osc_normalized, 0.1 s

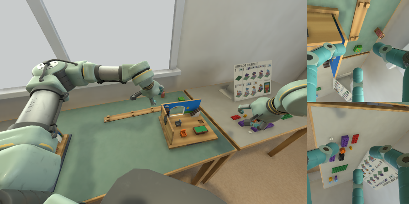R 580 -279 230, 59 -5 -80, 78 28 56, 49, tips 0 -41 146, 25 15 147, -24 14 147. L 582 175 229, 58 -4 -81, 24 96 13, 47, tips 0 34 147, 26 -15 147, -26 -15 147. Base. Camera 106 28 591, 74 24 -63, 31 -95 0

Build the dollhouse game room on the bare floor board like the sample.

[0.000, 0.000, 0.000, 0.000, 0.000, 0.000, 0.31, 0.000, 0.000, 0.000, 0.000, 0.000, 0.000, 0.000, 0.000, 0.000, 0.000, 0.000, 0.000, 0.000, 0.000, 0.000, 0.33, 0.000, 0.000, 0.000, 0.000, 0.000, 0.000, 0.000, 0.000, 0.000, 0.097, -0.147, -0.001]
